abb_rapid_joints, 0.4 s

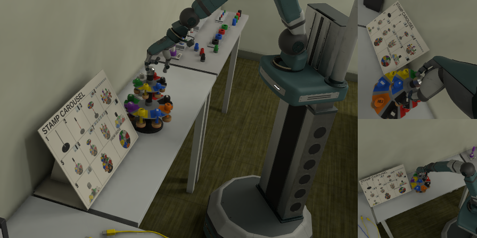R joints 7 20 113 10 0, 607 -55 269, 0 0 -100, 99 -13 0, 31, tips 15 15 124, 17 78 125, 7 43 74. Torso joints 702. Base. Camera 1075 1406 1071, -31 -77 -55, -95 31 9
MoveAbsJ [7.4,19.9,112.9,10.2,-0.2], vmax, fine, tool0;
g_MoveTo 30.7;
Set_thumb [14.5,15.0,124.2];
Set_index [16.8,78.2,125.0];
Set_middle [6.6,43.1,74.2];
Set_torso [701.5];
Set_base [0.0,0.0,0.0];

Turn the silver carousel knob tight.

MoveAbsJ [10.3,19.4,113.9,9.6,0.0], vmax, fine, tool0;
g_MoveTo 32.1;
Set_thumb [14.6,14.8,124.2];
Set_index [14.1,81.7,125.0];
Set_middle [6.6,43.1,74.3];
Set_base [0.1,0.0,-0.1];
